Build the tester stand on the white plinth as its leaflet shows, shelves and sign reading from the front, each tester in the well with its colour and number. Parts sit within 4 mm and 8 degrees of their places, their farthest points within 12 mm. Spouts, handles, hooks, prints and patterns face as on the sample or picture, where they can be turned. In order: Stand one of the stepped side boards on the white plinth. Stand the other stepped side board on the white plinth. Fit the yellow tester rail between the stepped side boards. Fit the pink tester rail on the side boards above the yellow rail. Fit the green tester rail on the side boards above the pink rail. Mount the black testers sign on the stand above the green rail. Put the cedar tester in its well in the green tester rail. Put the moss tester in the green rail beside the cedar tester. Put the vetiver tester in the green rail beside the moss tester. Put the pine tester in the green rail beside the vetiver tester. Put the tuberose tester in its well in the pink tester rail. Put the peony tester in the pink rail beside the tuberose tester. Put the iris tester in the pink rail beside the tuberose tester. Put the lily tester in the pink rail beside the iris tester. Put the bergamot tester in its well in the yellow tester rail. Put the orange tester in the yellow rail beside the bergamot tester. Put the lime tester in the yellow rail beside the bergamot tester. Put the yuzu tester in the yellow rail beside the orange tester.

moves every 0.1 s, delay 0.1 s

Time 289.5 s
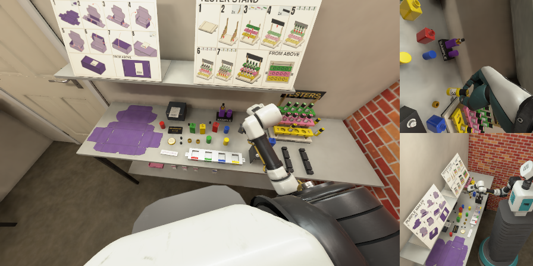C555 R573630363547587516469500595007t515530624i516559626m507545563r490543556l478542550e579620264 E486555

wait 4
R498499499
hold
hold
hold
B499499500
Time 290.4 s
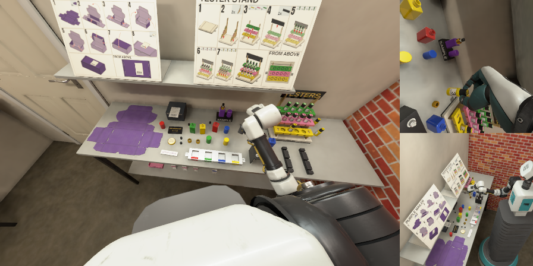C555 R573631363548586516468500595007t515530624i516559626m507545563r490543556l478542550e578621264 E486555

Rt502509498 B498497501
B496493503
B494490505
B491486506
B489483507
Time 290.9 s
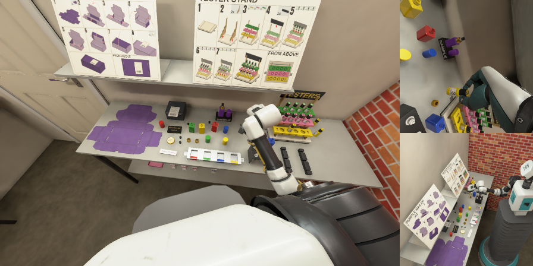C555 R573631363548586516468500595007t516530624i516559626m507545563r490543556l478542550e580620264 E486555

B487479508
B485477509
B483474511
B482472512
B481469513
